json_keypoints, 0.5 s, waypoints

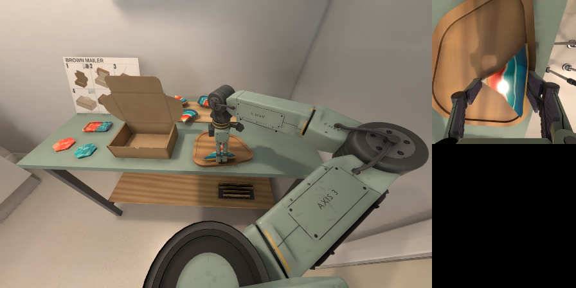R 638 -80 38, 0 0 -100, -100 4 0, 79. Base. Camera 235 -10 514, 68 -9 -73, -12 -99 0
{"arm": {"points": [637.6, -79.2, 157.9, 687.3, -81.6, 37.9, 588.0, -77.5, 37.8]}, "base": [0.0, 0.0, 0.000]}

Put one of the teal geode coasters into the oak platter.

{"arm": {"points": [637.3, -80.0, 149.5, 681.1, -82.1, 29.2, 591.5, -78.4, 29.9]}}
